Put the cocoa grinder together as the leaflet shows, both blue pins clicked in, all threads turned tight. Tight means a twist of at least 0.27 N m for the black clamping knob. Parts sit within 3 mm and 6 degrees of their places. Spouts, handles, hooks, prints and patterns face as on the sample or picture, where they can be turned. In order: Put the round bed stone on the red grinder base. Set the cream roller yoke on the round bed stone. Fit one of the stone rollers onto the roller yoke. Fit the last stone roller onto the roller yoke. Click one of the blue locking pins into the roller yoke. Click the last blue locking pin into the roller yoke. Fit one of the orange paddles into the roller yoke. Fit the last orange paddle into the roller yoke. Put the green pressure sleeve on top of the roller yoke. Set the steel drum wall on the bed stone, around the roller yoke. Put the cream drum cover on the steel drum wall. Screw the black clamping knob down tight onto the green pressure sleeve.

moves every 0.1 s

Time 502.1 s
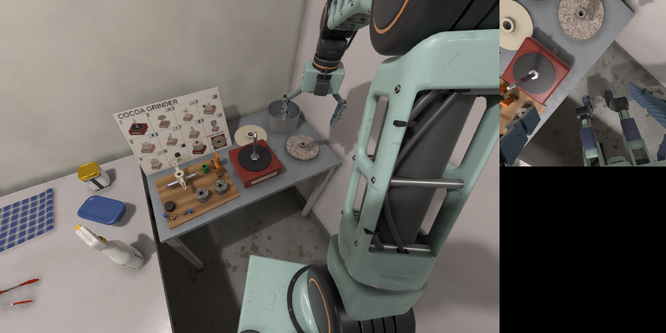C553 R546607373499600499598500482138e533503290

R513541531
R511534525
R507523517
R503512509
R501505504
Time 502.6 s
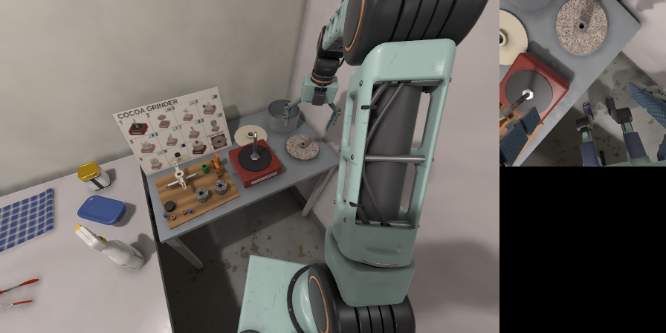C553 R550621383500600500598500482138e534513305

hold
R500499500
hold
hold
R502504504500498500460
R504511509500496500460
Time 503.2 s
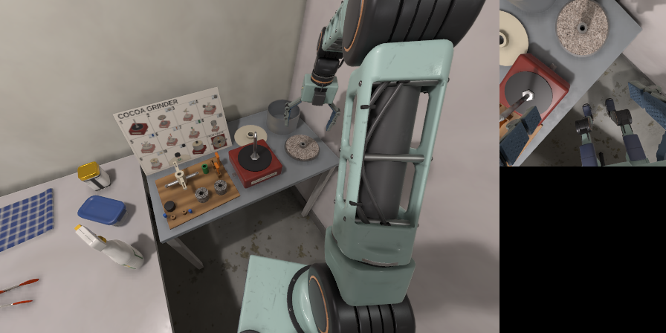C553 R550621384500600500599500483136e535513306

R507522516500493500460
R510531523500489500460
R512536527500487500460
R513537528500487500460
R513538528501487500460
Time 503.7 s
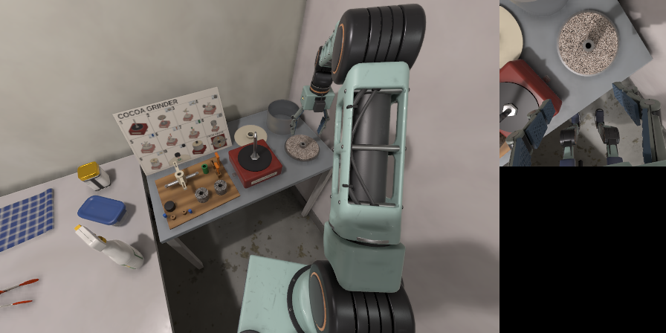C553 R557640397500600499600500506097e540527320

R512538528501487500460
R512538529501487500461
R513538529501487500500
R512537527501487500500
R510535523502489500500
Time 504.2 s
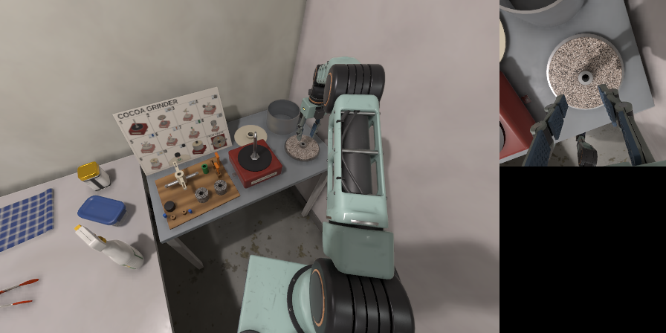C553 R563659411499600499596501528055e547552333

R506527515502493500500
R503518507
R500508502
hold
hold
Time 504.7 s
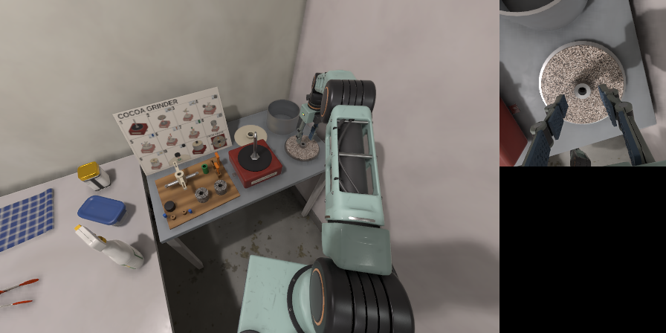C553 R564667415499600500594500534055e549561336

hold
R500504500
R500510500
R499515500
R499517500
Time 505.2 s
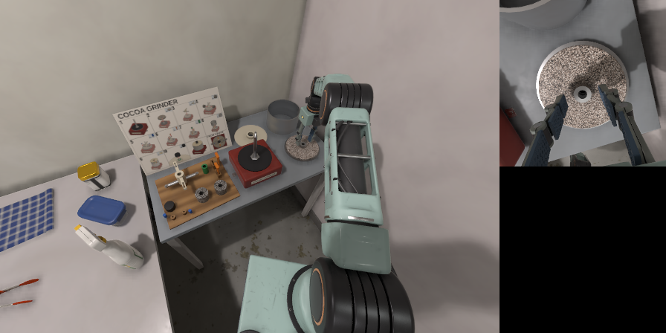C553 R564672415499600500594500534055e549564337

R500516499
R500512500
R500506500
hold
hold
R500500500500500500460
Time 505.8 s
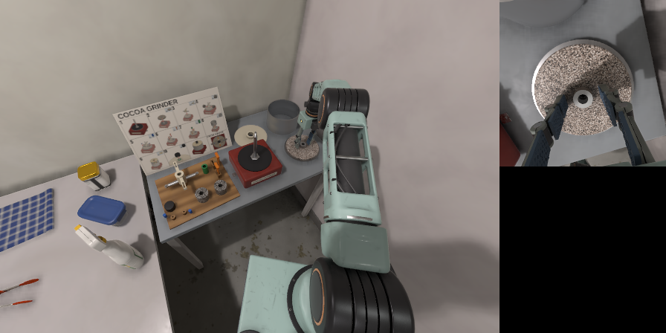C553 R564676415499600501594500534055e549567337

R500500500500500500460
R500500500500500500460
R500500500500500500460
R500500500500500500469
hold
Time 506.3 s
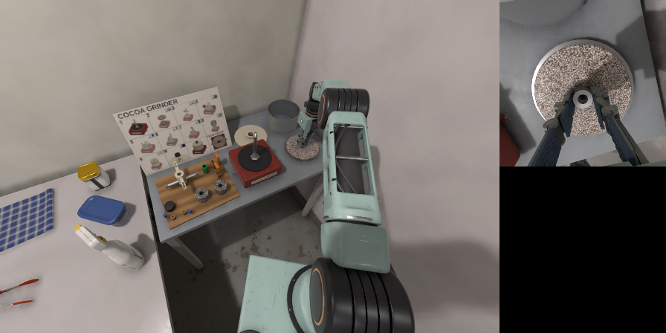C553 R564676415499600501594500534029e549567337

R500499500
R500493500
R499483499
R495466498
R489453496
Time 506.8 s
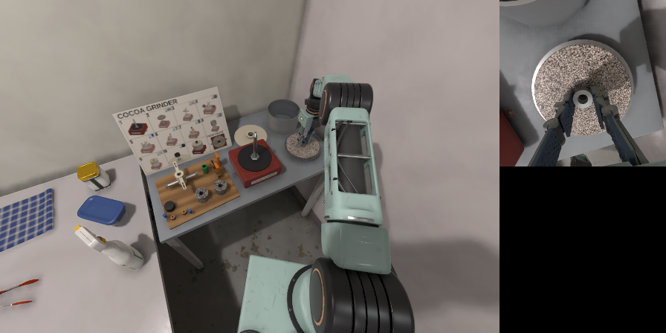C553 R563670414499600500594500534030e548561336

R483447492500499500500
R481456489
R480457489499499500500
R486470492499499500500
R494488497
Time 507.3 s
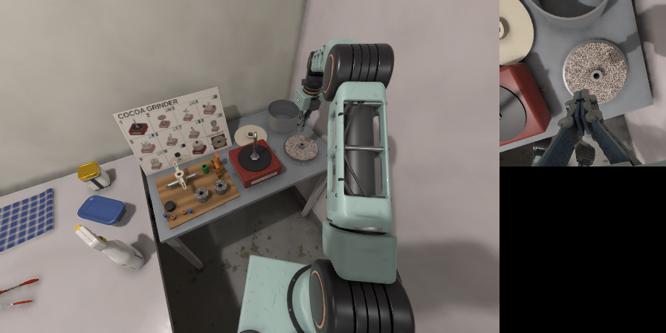C553 R554646410500600502593499536000e543541329

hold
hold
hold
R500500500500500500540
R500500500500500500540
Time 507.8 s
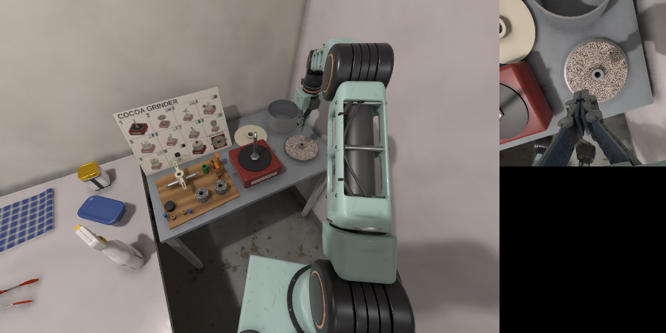C553 R554646410500600501593500536000e543542329

R500500500500500500540
R500500500500500500540
R500500500500500500535
hold
hold
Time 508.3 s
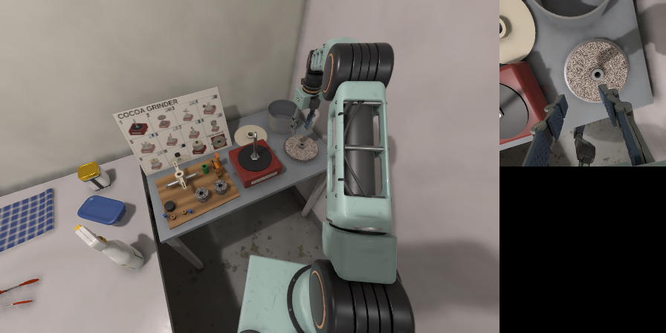C553 R554646410500600501593500536055e543542329

hold
R500501500
R503507501
R505515502
R508522503
R509525504
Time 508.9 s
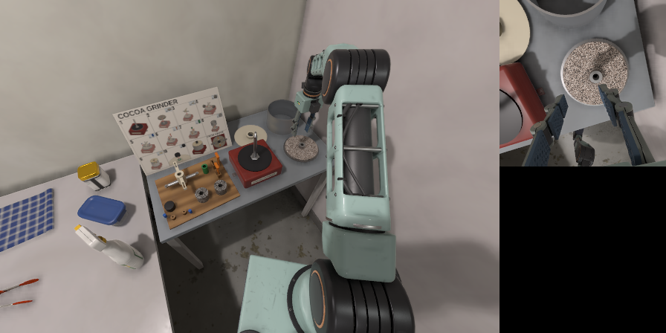C553 R556651411500600500593500536055e544545331

R510527505
R509527504
R509527504
R509527504
R509527504
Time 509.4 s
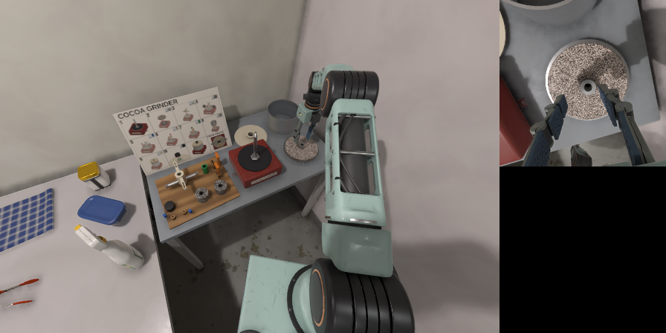C553 R561665413500600500593500536055e547557335

R507525504
R504522502500500500500
R501517501
R500509500
hold
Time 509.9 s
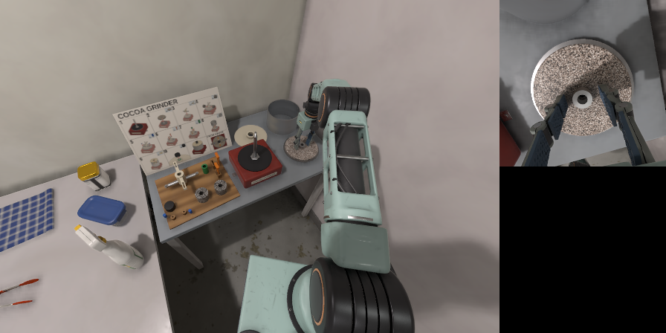C553 R563677414500600500594500535055e549566337

R500500500
hold
R499500500500500500460
R499500500500500500460
R500500500500500500460
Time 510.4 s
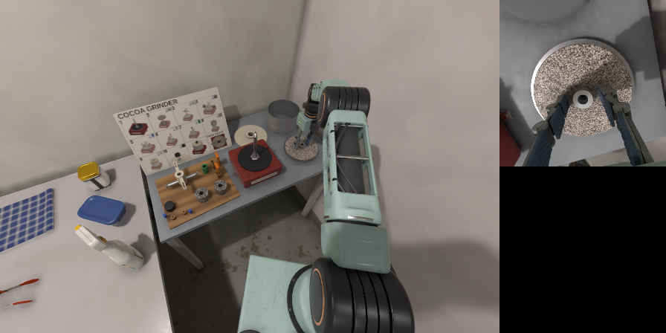C553 R563677414500600500594500535046e549566337

R500500500500500500460
R500500500500500500466
R500500500
hold
hold
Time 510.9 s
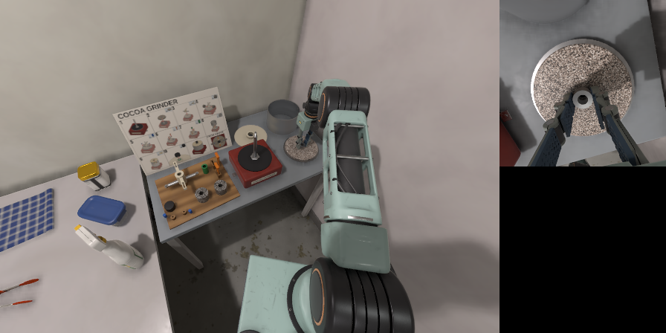C553 R563677414500600500594500535029e549566337

R500499500
R500493500
R499483500
R495467498
R489453496501499500500
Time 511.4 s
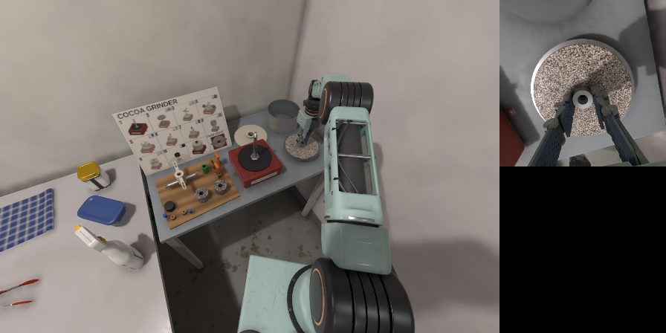C553 R562671413500600500594500535029e548561335

R484446493
R482447491500499500500
R481449490
R480451490500499500500
R480450490
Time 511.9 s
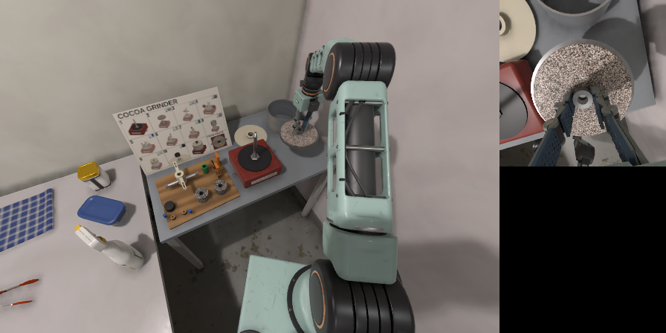C553 R553647409500600501593500537029e542539328

R480451490499499501500
R478452489499499501500
R475455488500498500500
R469460485
R464465482500499500500
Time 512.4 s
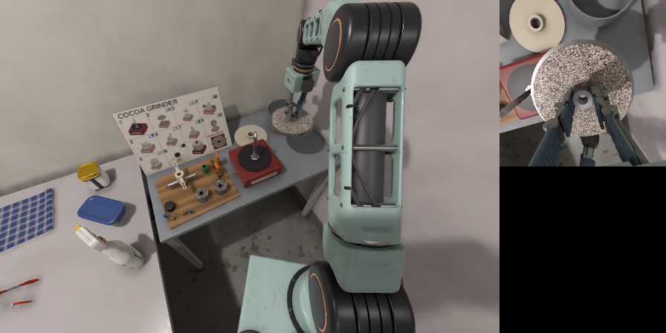C553 R539622402500600500592500540029e536525318

R460473480
R458480479500499500500
R457487478500498500500
R455492478
R456496478499499501500
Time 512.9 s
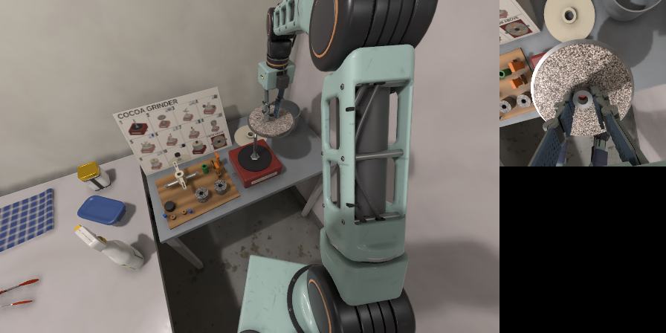C553 R518613392500600501591500541029e527515308

R460499480499499501500
R476505488
R492509495
R501507500
R501500500
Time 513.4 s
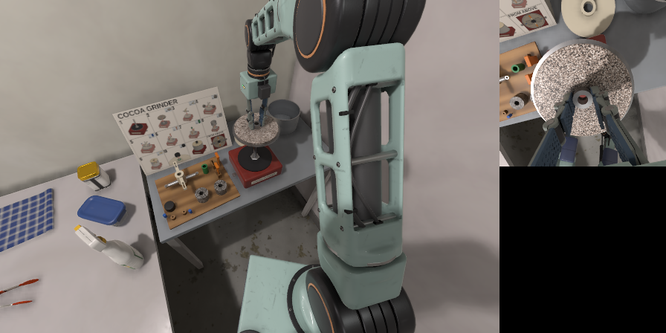C553 R504618385499600499591501542029e523514306

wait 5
R501496499
hold
R500496499
hold
hold
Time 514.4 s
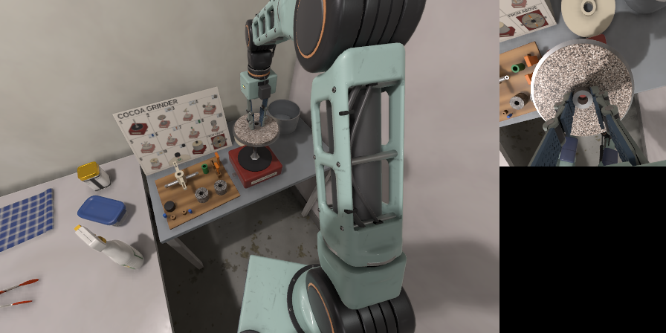C553 R504617385499600499591501542029e523514306

R500501500
R499506501
R499512501
R500516501
R500523500
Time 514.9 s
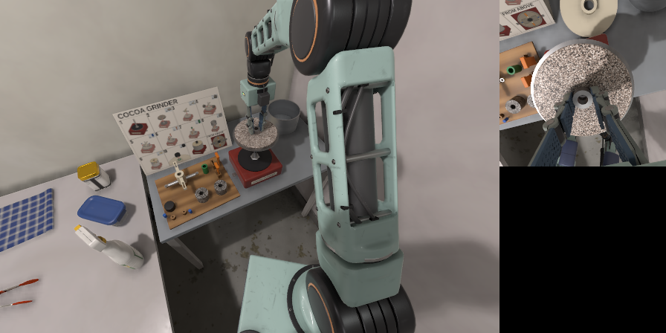C553 R504625386499600500591501542029e522517308

R500528500e493510509
R500532499e493511510
R501532499
R501532499
R501532499
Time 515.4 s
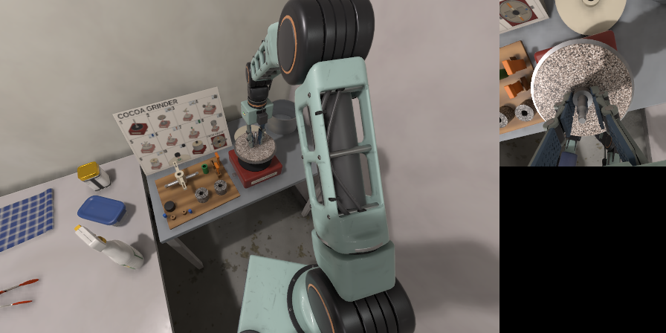C553 R504645386499600500591501542029e520523315

R501531499500500499500
R501528499
R501521499
R501512499500498500500
R501503499500486500500
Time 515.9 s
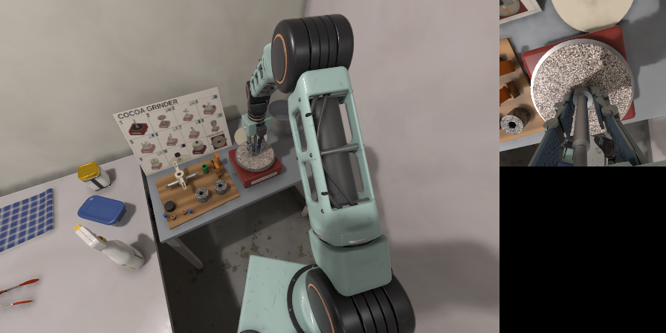C553 R504656386499600500589501545029e519530320

R501503499500474499500
R501504499500469499500
R501504499499470500500
R501504499499481500500
hold
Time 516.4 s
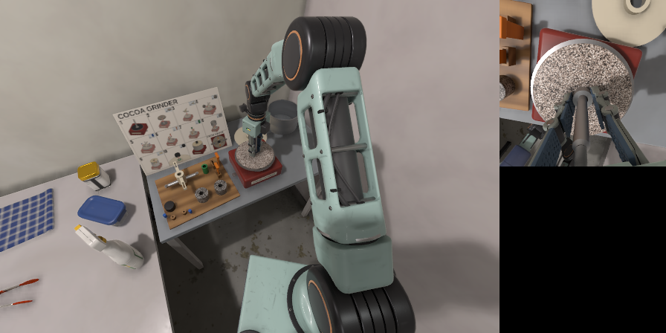C553 R504656386499600500561501580029e523530322

hold
R501504499500486500500
R501504499500473500500
R501504499500468500500
R501503499500470500500
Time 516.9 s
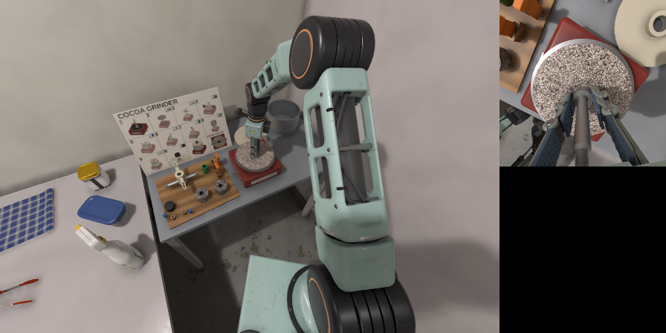C553 R504658386499600500527500596029e527531322

R501499499500482499500
R501498499500493499500
hold
R501498499500496500500
hold
R501501499500496500529
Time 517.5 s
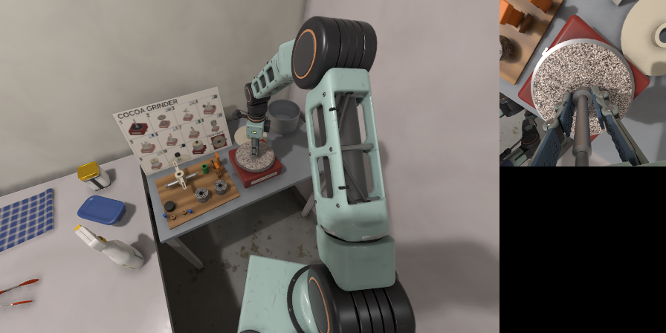C553 R504658386499600500519500598029e528531323

hold
hold
hold
hold
hold
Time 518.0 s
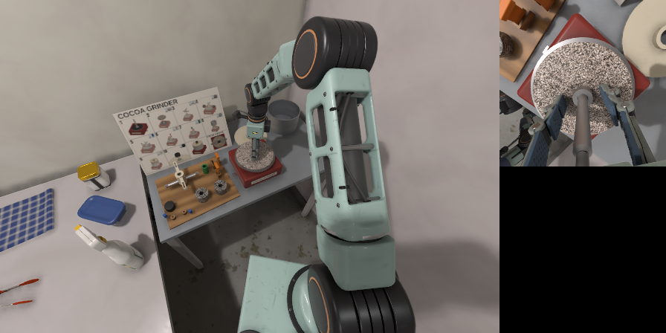C553 R504658386499600500516500599058e528532323

R500499500
R500492500
R500483500
R500469499500503500500
R499457500500506500500
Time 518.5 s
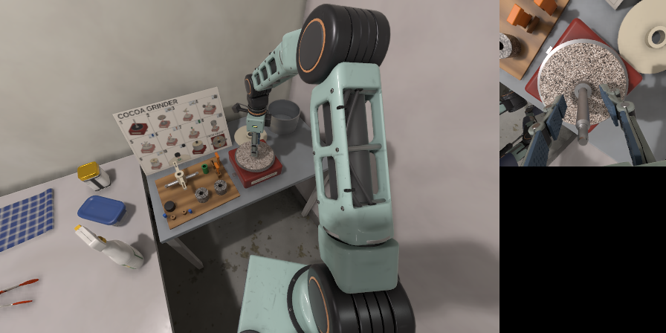C553 R504648386499600500519500598058e528527320

R499450500500508500500
R499449499500510500500
R492450497499512500500
R484454495499513500500
R471464491500513500500
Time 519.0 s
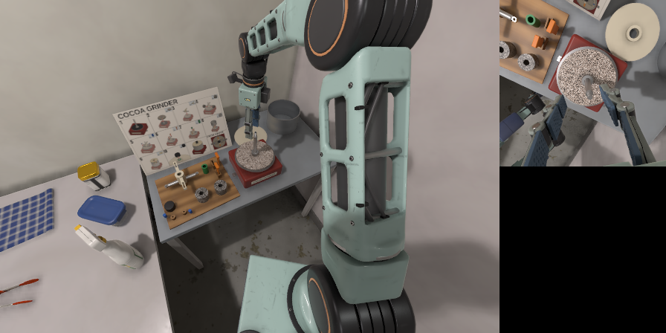C553 R499621384499600500539500592058e527516309

R461474487500513500500
R454486485499513500500
R451495485499512500500
R450500484500511500500
R451504484500511500500
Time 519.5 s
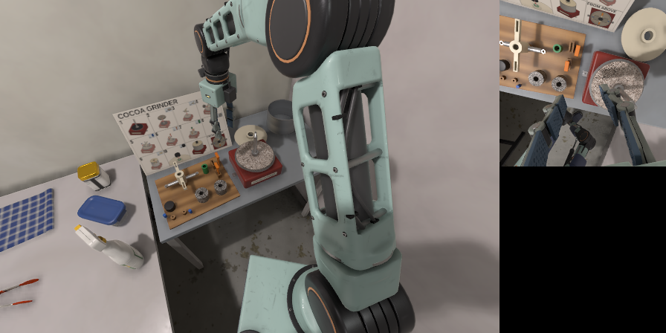C553 R473616376500600500559500581058e516515305

R452509484500511500500
R453515485500511501500
R455519486500511501500
R458524486500511500500
R460530487500511500500
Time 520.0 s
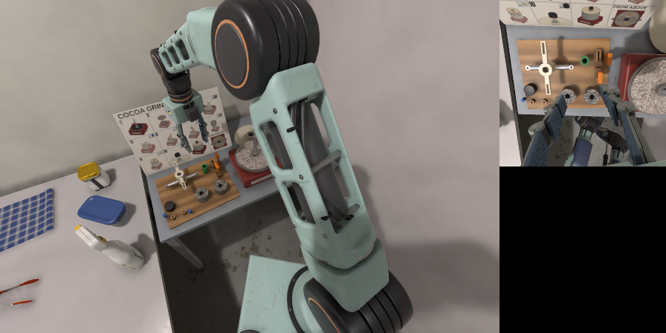C553 R448626368500600500575500566058e502521305

R462533488500510501500
R464535489500510501500
R466536488500510501500
R467537489501510501500
R471534491501509500500
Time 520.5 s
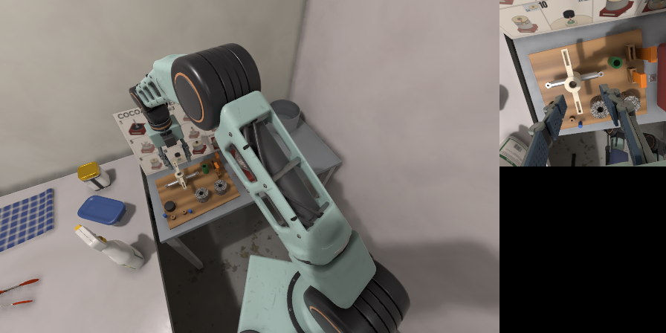C553 R431644362500600500586500552058e487534307

R481527494500506500500
R492520497
R499509500
R500502500
hold
hold
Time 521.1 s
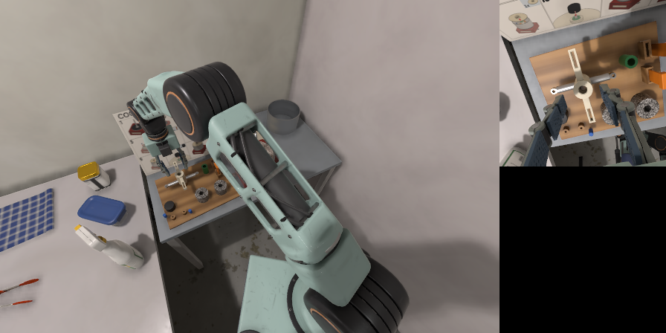C553 R425653360500600500588500547058e482541308

R500507500
R500515501
R500521501500499500500
R500523501
R500520500
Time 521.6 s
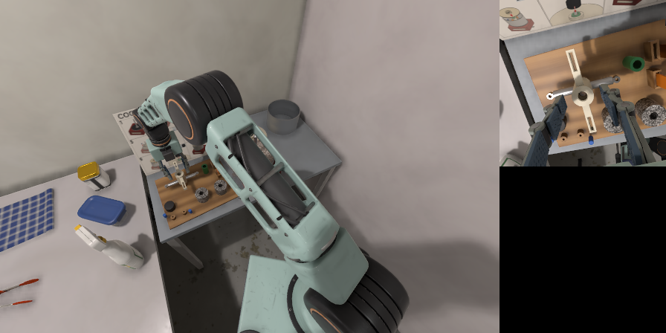C553 R425661361500600500588500548058e480545310

R500516500
R500509500
hold
hold
hold
hold
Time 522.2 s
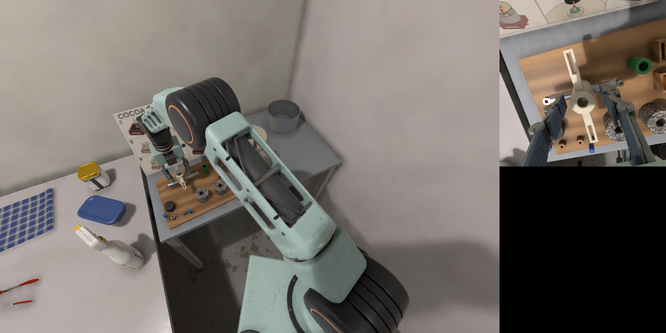C553 R425666361500600500588500548058e480548311

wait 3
R500500501500500500460
R500500501500500500460
R500500500500500500460
R500500500500500500460
R500500500500500500461
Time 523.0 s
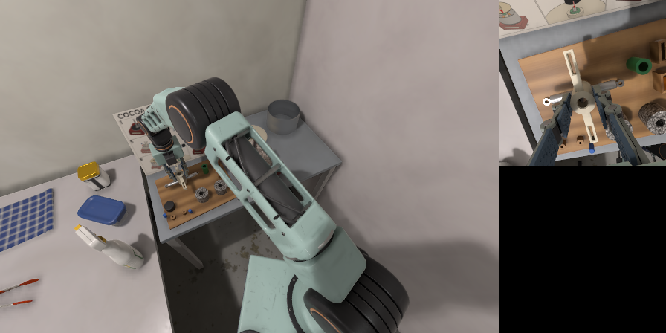C553 R425666361500600500588500548035e480548311

hold
hold
hold
R500496500
R500490500
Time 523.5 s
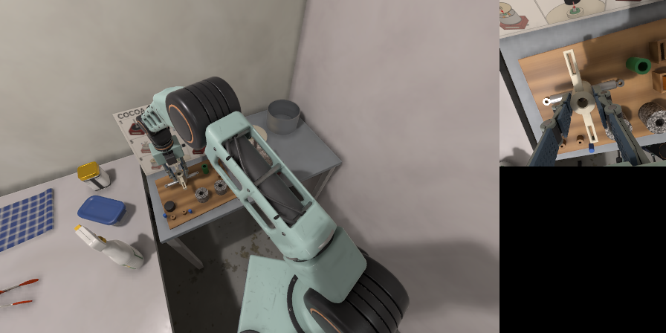C553 R426665361500600500588500548035e480547311

R499482500
R500477500
R502471500
R506465501
R515462505
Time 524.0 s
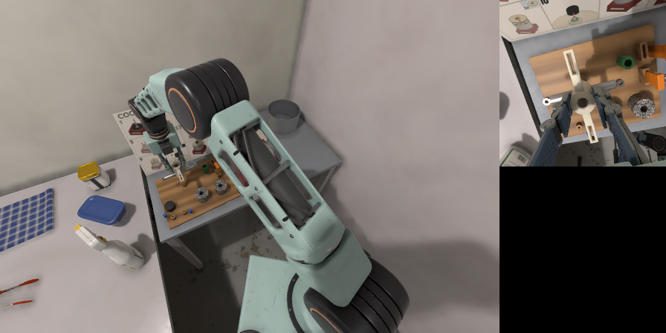C553 R427650361499600500588501548035e483539308

R527464509500501500500
R536466512
R539467513
R539470512
R540472512500501499500
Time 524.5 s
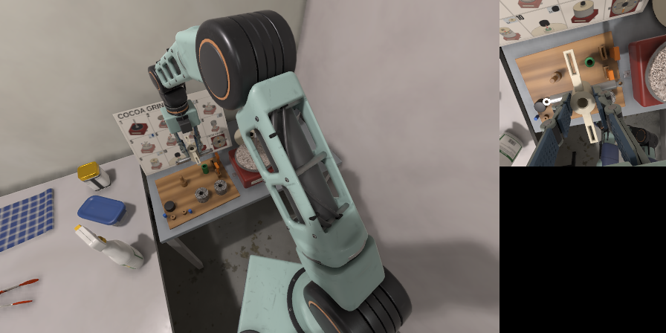C553 R447632368499600500588501547035e497525306

R542474513
R543476514500501500500
R544479515499501500500
R545480515
R545483514500501500500
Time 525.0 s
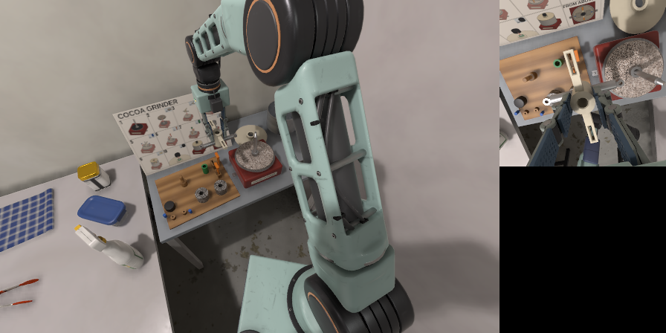C553 R471620376499600500589501545035e510517304

R546484514
R547485515500501499500
R546487516
R546488516500501499500
R545490515
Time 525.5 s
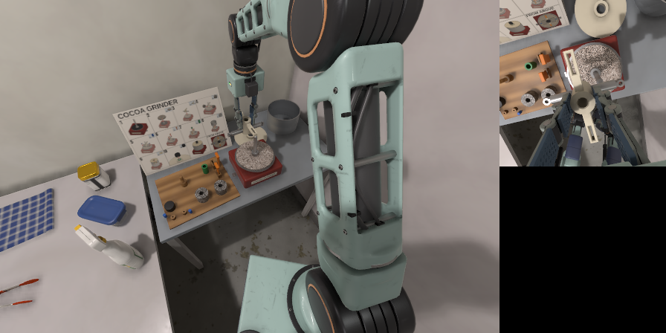C553 R497613384499600500590501544035e521514305

R534497511500501500500
R516508505
R503511501
R500505500
hold
R500499500
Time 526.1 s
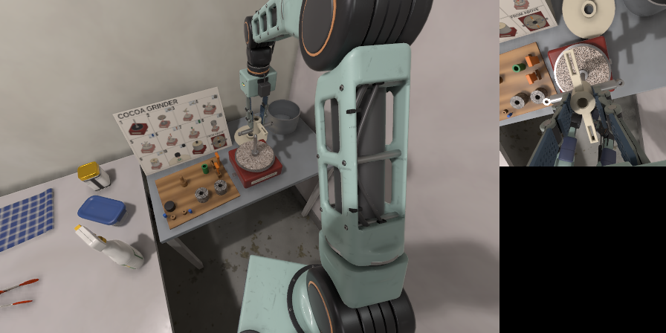C553 R504616386499600500590501543035e525514306

hold
R500502500
R500506500e496501501
R500511500
R499515500
R500521500
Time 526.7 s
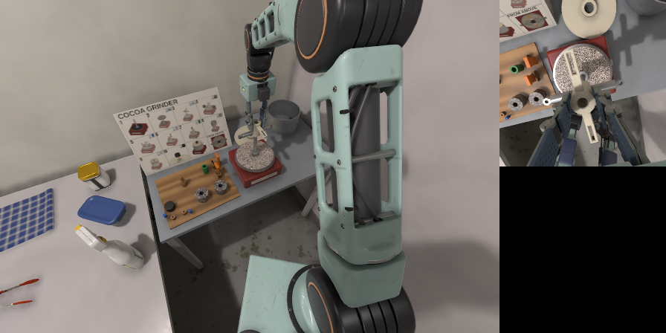C553 R504621386499600500590501543035e523516308

R500528500
R500532500
R500533500
R500532500
R500531500
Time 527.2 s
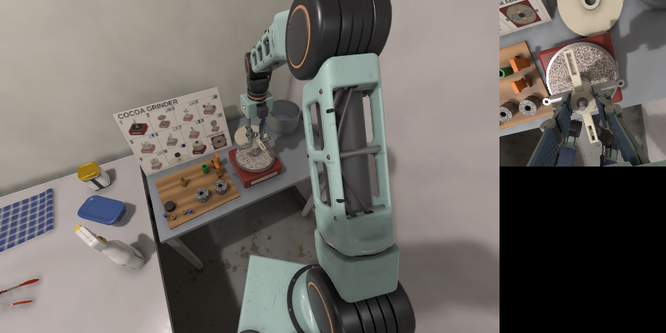C553 R504638386499600500590501543035e522522314

R500526500
R500518500
R500509500
R500503500
hold
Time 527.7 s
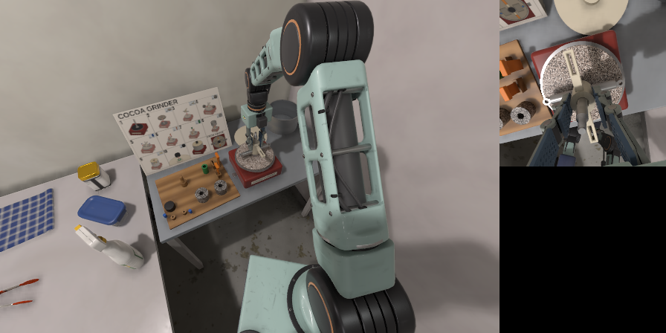C553 R504647386499600500590501543035e521525317

hold
R500501500500500500540
hold
hold
hold
hold
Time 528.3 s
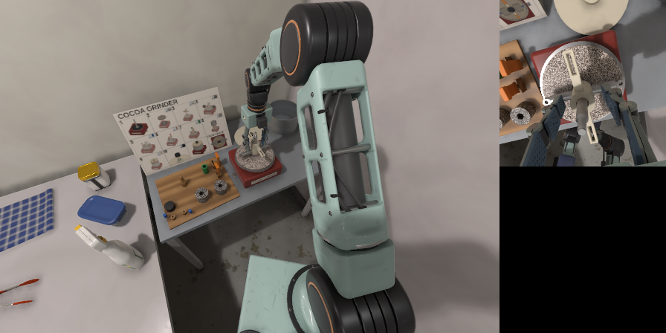C553 R504647386499600500590501543070e521526317

hold
R500495500
R500487500
R500475500501498501500
R500461500501494502500
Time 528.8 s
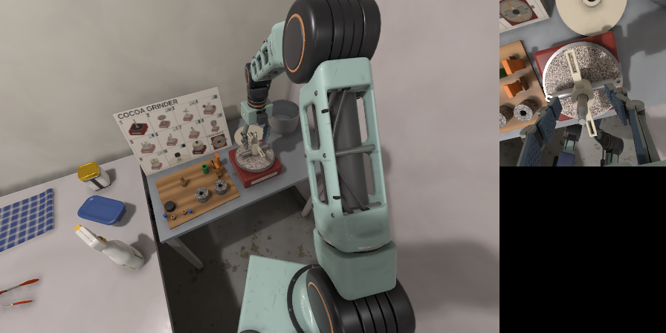C553 R504641386499600501590501544075e522523315

R499453498501490503500
R498453498501486504500
R492462494501483505500
R484473489502482505500
R476482483502482505500
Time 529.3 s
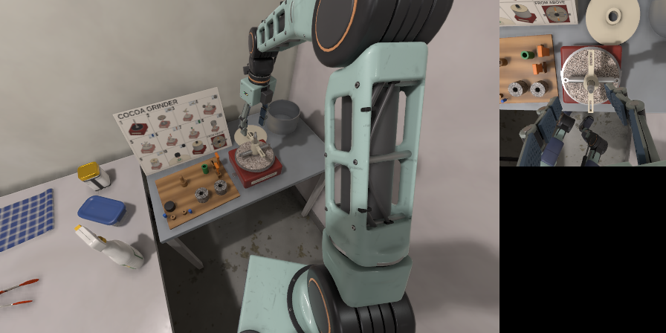C553 R501620384491600502576505564075e528513305

R470488479502482505500
R466494476502482505500
R464500474502483505500
R463505474501483505500
R465510475501482506500
